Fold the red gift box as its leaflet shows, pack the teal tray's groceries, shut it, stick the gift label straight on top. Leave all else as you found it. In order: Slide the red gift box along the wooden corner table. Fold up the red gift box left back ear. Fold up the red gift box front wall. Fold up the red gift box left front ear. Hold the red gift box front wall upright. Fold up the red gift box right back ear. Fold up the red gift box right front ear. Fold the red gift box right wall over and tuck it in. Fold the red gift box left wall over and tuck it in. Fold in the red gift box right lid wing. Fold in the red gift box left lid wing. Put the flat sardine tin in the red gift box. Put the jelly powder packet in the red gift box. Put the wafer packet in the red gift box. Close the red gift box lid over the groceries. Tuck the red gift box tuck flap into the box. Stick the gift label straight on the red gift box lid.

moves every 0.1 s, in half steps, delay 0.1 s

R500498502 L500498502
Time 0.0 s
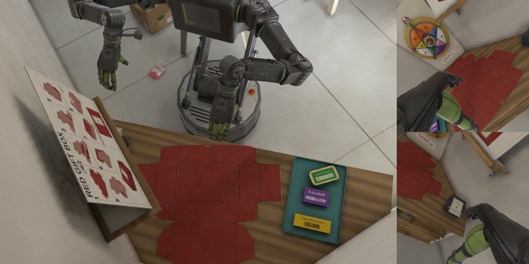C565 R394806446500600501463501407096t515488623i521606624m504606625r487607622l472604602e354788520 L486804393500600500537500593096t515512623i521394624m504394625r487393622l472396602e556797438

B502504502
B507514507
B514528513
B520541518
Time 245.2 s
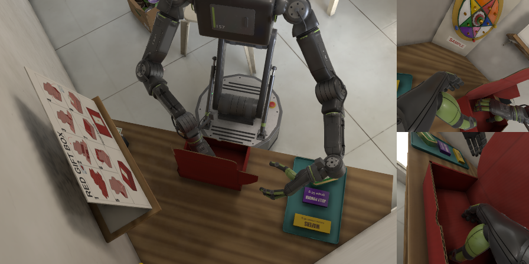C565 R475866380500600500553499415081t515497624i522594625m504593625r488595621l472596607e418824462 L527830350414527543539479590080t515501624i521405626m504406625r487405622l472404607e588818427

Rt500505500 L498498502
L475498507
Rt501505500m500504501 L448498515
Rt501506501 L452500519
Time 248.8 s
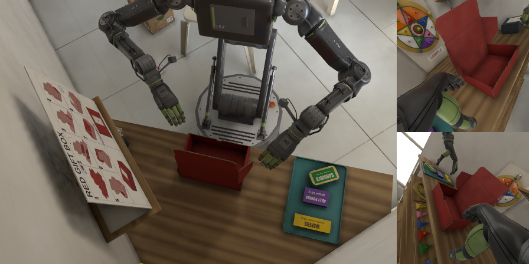C565 R440835421514594470554467423079t515500625i521594625m504594626r488595621l472595607e378803517 L531833375485599507573507568080t515501624i521406626m504406625r487405622l472404607e609811437

R425502542488494499500 L501504494480512480500
R439500530490498499500 L500502496484510484500
R467498513 L502500498
hold
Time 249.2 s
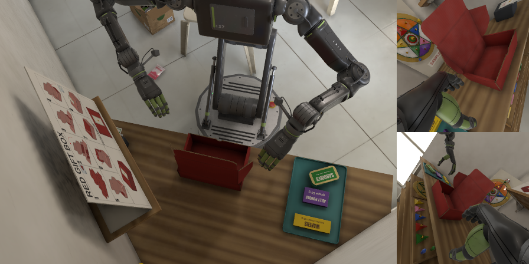C565 R427836428516592464556461427079t515500625i521594625m504594626r488595621l472595607e375785529 L532834374496600496578505562080t515501624i521406626m504406625r487405622l472404607e608810436

hold
R502498502
hold
B501503500
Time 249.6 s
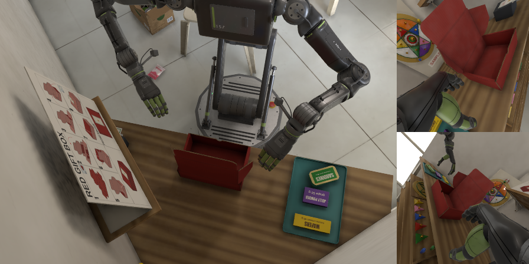C565 R427835428516592464556461427079t515500625i521594625m504594626r488595621l472595607e375785529 L532834373496600497578505562080t515501624i521406626m504406625r487405622l472404607e608810436

B506512500
B511523500
B513527500
R513498493500500502500 B510520500
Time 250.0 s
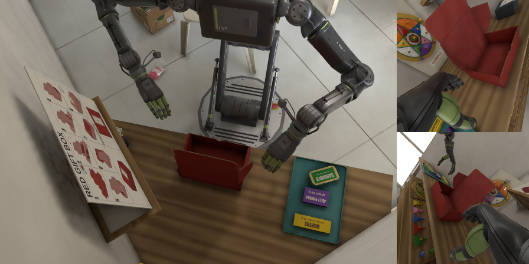C565 R434836422516592464556461427079t515500625i521594625m504594626r488595621l472595607e381785523 L538834368496600496578505562080t515501624i521406626m504406625r487405622l472404607e615810430

hold
hold
hold
hold
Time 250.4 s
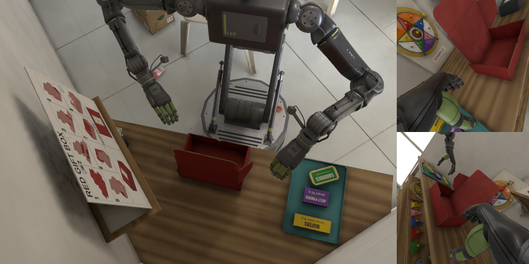C565 R436836421516592463556461427079t515500625i521594625m504594626r488595621l472595607e383783522 L540833367496600496578506562080t515501624i521406626m504406625r487405622l472404607e617810428

hold
hold
hold
hold
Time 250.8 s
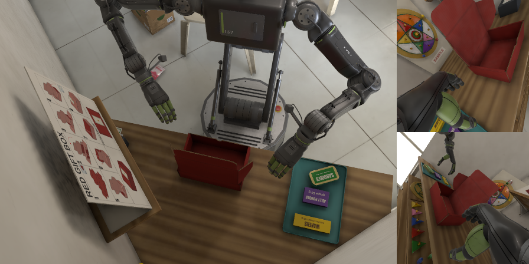C565 R436836420516592464556461427079t515500625i521594625m504594626r488595621l472595607e383785522 L541834366496600497578505562080t515501624i521406626m504406625r487405622l472404607e617810428

R498498504
hold
R500498502
Re502514502
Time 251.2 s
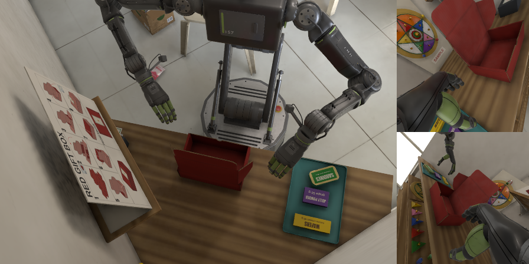C565 R436836421516592464556461427079t515500625i521594625m504594626r488595621l472595607e383785522 L540834366496600497578505562080t515501624i521406626m504406625r487405622l472404607e617810428

hold
Re503522506
Re507536507
Re509544509
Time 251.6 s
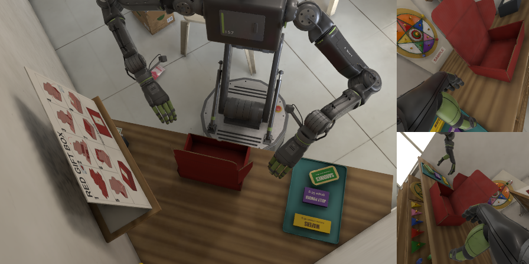C565 R436836420516592464556461427079t515500625i521594625m504594626r488595621l472595607e384790523 L540834366496600497578505562080t515501624i521406626m504406625r487405622l472404607e617810428

Re513552509
R502498502e519566510
Re523572510
Re528574505
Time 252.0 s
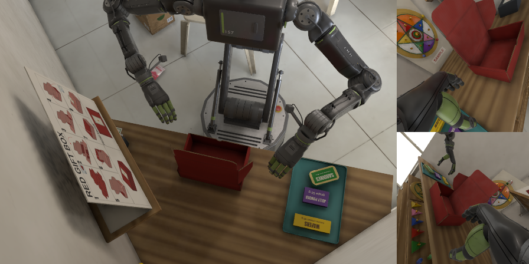C565 R436836420516592464556461427079t515500625i521594625m504594626r488595621l472595607e388803525 L540834366496600497578505562080t515501624i521406626m504406625r487405622l472404607e617810428

Re534578502
Re528558499
R500498502
hold
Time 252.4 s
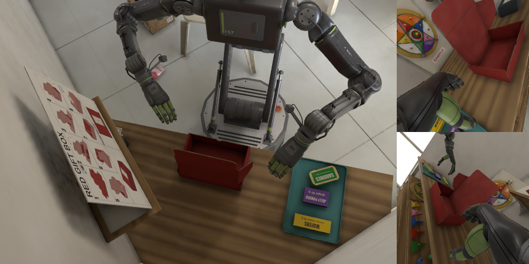C565 R436836420516592464556461427079t515500625i521594625m504594626r488595621l472595607e393814525 L540834366496600497578505562080t515501624i521406626m504406625r487405622l472404607e617810429

hold
L518506500500486500500
L536512498500470500500
L545516497502466500500
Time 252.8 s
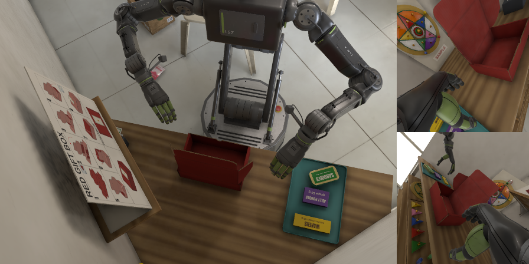C565 R436836420516592464556461427079t515500625i521594625m504594626r488595621l472595607e393814525 L544835366496600496571505570080t515501624i521406626m504406625r487405622l472404607e619810431

L543516496502466500500
L543514496500464500500
L541514496500464498500
L540516498502466498500
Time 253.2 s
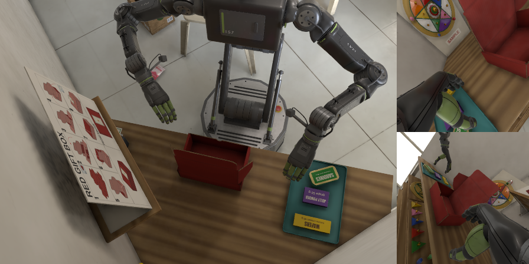C565 R436836420516592464556461427079t515500625i521594625m504594626r488595621l472595607e393814525 L553839364497600497550504586080t515501624i521406626m504406625r487405622l472404607e623810435

L540516498502466500500
L541514496502466500500
L538514498502466498500
L538514498500466498500
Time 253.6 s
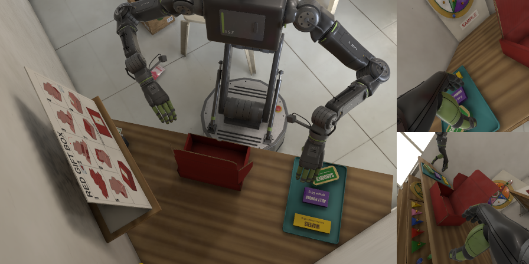C565 R436836420516592464556461427079t515500625i521594625m504594626r488595621l472595607e393814525 L562843363498600498526502596080t515501624i521406626m504406625r487405622l472404607e626810439

L540514498500466498500
L541514496502466500500
L541516496502464500500
L541516496500464498500
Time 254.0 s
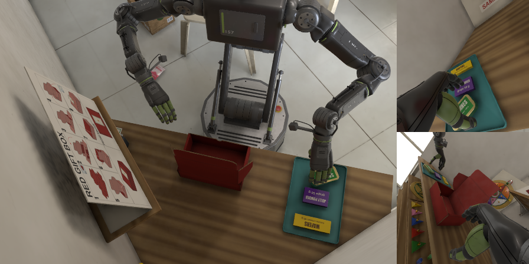C565 R436836420516592464556461427079t515500625i521594625m504594626r488595621l472595607e393814525 L571847362499600499500501600080t515501624i521406626m504406625r487405622l472404607e626811440

L540516498500466498500
L543514496502466498500
L540514498502468498500
L524508501500480500500
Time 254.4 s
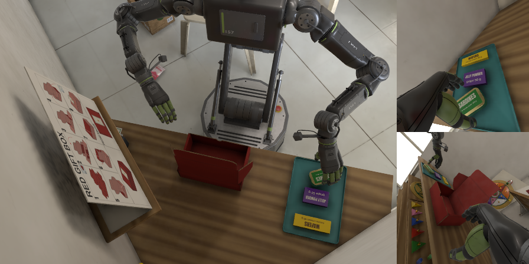C565 R436836420516592464556461427079t515500625i521594625m504594626r488595621l472595607e393814525 L580850361500600500474500597080t515501624i521406626m504406625r487405622l472404607e626812441

L508502501
hold
hold
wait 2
L502516498500502500500
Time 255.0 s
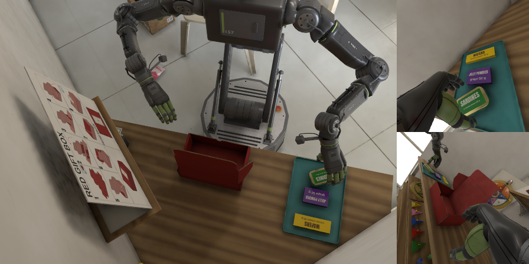C565 R436836420516592464556461427079t515500625i521594625m504594626r488595621l472595607e393814525 L581851361500600500472500596080t515501624i521406626m504406625r487405622l472404607e626813441

L505534494500504500500
L504542496500504500500
L502542500
L502536502
